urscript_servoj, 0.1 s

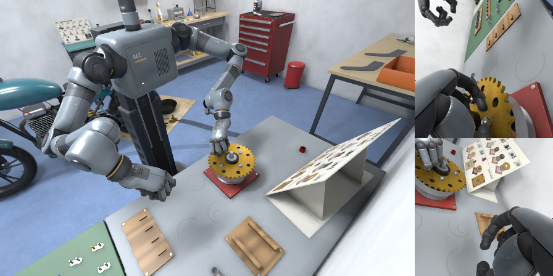R joints 6 50 9 116 70 -84 -19, 521 -351 191, 0 0 -100, 77 64 0, 7, tips 17 30 108, 25 63 109, 6 44 74, -13 40 67. L joints 55 49 -80 116 29 -37 16, 524 -39 104, 39 -2 -92, -23 97 -12, 8, tips 17 -29 108, 25 -63 109, 6 -44 75, -13 -40 66. Torso joints 734. Base. Camera 851 -486 668, -51 56 -66, 77 63 -6
servoj([0.1071, 0.8667, 0.1604, 2.0231, 1.2169, -1.4674, -0.3340]) # right
rq_move(237) # right
set_thumb([0.017, 0.030, 0.108]) # right
set_index([0.025, 0.063, 0.109]) # right
set_middle([0.006, 0.044, 0.074]) # right
set_ring([-0.013, 0.040, 0.067]) # right
servoj([0.9560, 0.8611, -1.3929, 2.0180, 0.5089, -0.6399, 0.2806]) # left
rq_move(233) # left
set_thumb([0.017, -0.029, 0.108]) # left
set_index([0.025, -0.063, 0.109]) # left
set_middle([0.006, -0.044, 0.075]) # left
set_ring([-0.013, -0.040, 0.066]) # left
set_torso([0.734])
set_base([0.000, 0.000, 0.0000])

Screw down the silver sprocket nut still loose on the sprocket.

servoj([0.1079, 0.8666, 0.1599, 2.0214, 1.2171, -1.4672, -0.3348]) # right
servoj([0.9610, 0.8629, -1.3942, 2.0104, 0.5196, -0.6323, 0.2731]) # left
rq_move(240) # left
set_thumb([0.017, -0.028, 0.108]) # left
set_index([0.024, -0.059, 0.109]) # left
set_middle([0.006, -0.044, 0.074]) # left
set_ring([-0.013, -0.040, 0.065]) # left
set_base([0.000, 0.000, 0.0003])
